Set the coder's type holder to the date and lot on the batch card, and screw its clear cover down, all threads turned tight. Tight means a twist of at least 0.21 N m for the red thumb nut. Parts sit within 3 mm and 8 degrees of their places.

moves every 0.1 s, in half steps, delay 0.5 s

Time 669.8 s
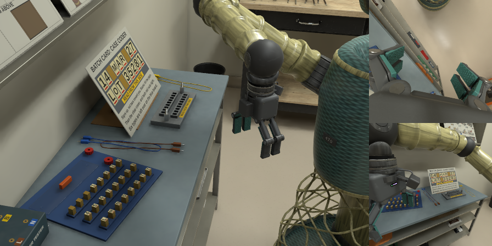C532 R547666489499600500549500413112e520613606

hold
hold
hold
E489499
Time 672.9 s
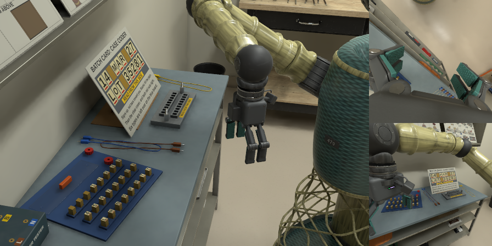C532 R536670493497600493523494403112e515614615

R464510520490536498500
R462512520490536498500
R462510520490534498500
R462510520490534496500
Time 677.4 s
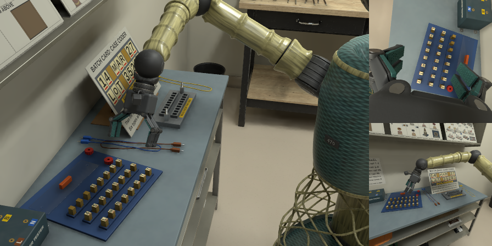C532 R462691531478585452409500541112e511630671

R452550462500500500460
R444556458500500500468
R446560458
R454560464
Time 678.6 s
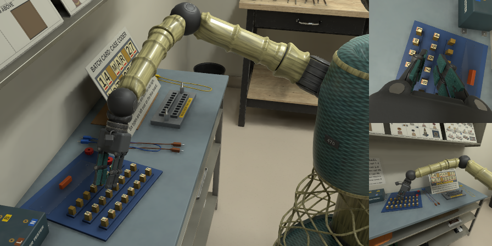C532 R443717516478585453409500541026e501641651

R500500500
hold
R500500502
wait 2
R502508500
R502518502500502500500
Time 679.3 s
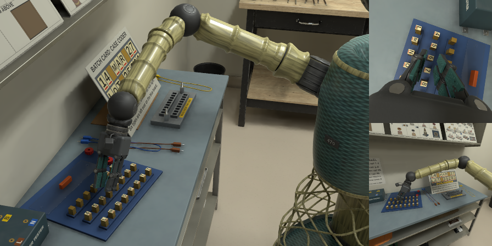C532 R442718516478585452409500541026e500642651

R500526502
R500526502
R500518500
R500508500
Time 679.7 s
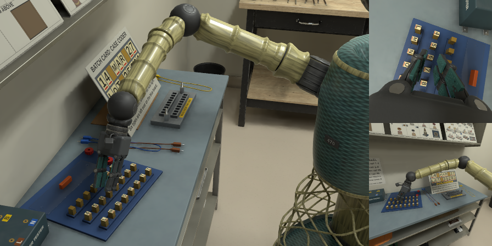C532 R442718516478585452409500541026e500642651

hold
R502500500
R502500500500500500483
hold
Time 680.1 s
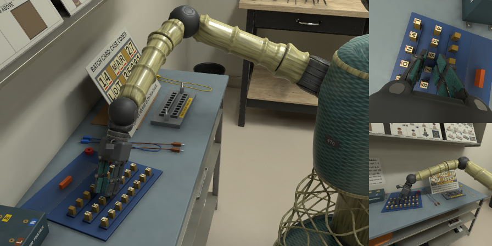C532 R442724517478585453409500542026e500644650

hold
R500498498
hold
R500490500500500502493
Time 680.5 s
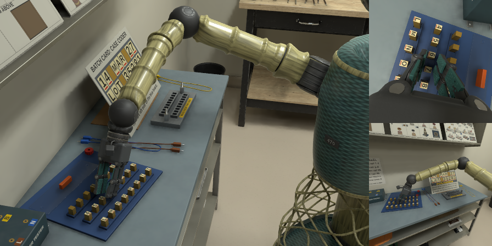C532 R442724517478585453409500542022e500644651

R502480500
R502462502500500500500
R504448508
R510444528
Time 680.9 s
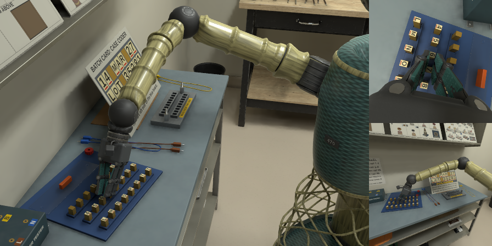C532 R442724517478585453409500542015e500644650

R516450548
R522466572500498500500
R526482588
R530492598500496498500
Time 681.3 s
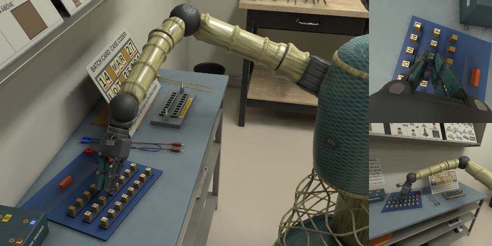C532 R443717518477585452409499542015e501641652

R532494602
R532494602502496498500
R531496602502494500500
R531498602
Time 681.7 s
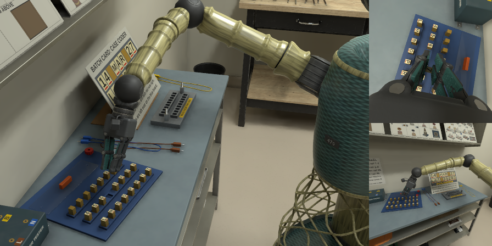C532 R447709533477585452409499542015e506639669

R531496604502496498500
R531494604502496498500
R531496604502496498500
R531496600502496498500
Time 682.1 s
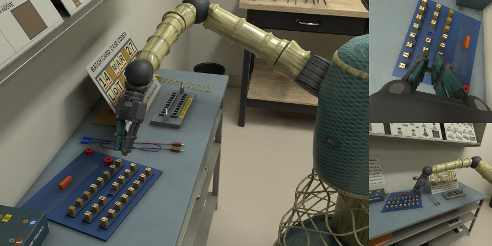C532 R454708555479585451408499539015e513644692

R531496600502494498500
R531496600
R531496602500496500500
R531494602500496500500
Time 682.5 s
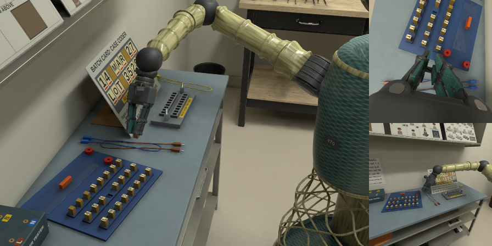C532 R461707578480585451407499536015e524655714

R531494602502496498500
R531496602502496498500
R531496600502496498500
R531494602502496498500
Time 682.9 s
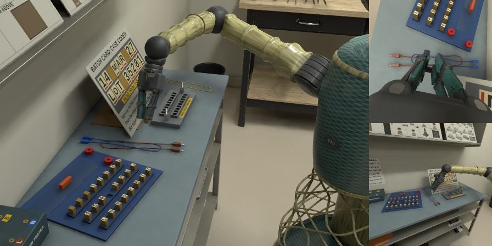C532 R468706600482584450406499533015e538673732

R531496602502494498500
R533496604
R531496602502496500500
R531496602502496500500
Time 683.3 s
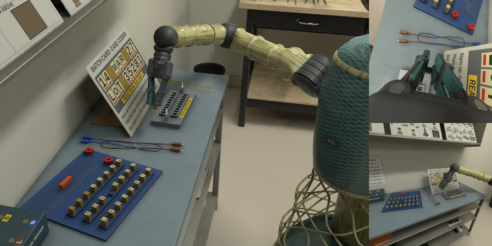C532 R475705623483584449405500530015e552696743

R531498600502496498500
R530504596
R526512586e550542506
R522522566e552522512
